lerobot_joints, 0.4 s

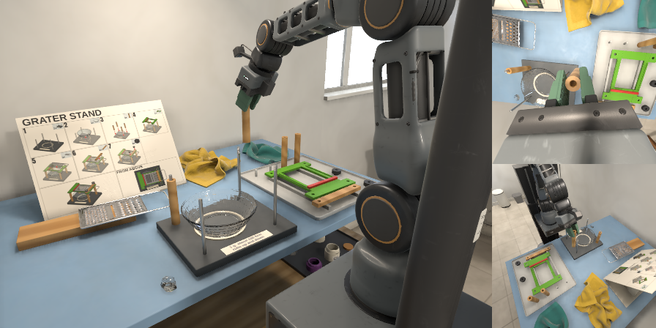R joints 8 3 100 14 49 152, 538 -33 1143, 49 11 -86, 23 -97 1, 21. Torso joints 472. Base. Camera -163 477 1305, 76 -55 -36, -59 -81 -2
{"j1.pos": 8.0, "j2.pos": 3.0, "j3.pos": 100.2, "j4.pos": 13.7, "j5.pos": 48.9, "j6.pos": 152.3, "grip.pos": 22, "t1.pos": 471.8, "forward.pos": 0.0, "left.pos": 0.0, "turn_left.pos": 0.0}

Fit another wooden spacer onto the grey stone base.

{"j1.pos": 2.6, "j2.pos": -2.3, "j3.pos": 103.7, "j4.pos": 12.7, "j5.pos": 50.5, "j6.pos": 154.1, "grip.pos": 0, "t1.pos": 471.7, "forward.pos": 0.0, "left.pos": 0.0, "turn_left.pos": 0.0}
